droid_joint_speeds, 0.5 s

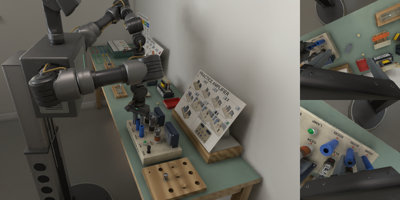R joints 98 -12 -120 100 -58 2 142, 402 40 104, 0 0 -100, -85 53 0, 28. L joints 123 44 -115 132 -74 17 155, 410 290 294, 0 0 -100, 34 94 0, 110. Torso joints 855. Base. Camera 353 -997 871, 9 85 -51, 100 -8 3

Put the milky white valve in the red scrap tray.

[0.03, 0.01, 0.03, 0.02, -0.02, 0.02, 0.01, 1.00, 0.00, 0.00, 0.00, 0.00, 0.00, 0.00, 0.00, 0.36, 0.000, 0.000, 0.000, 0.000]
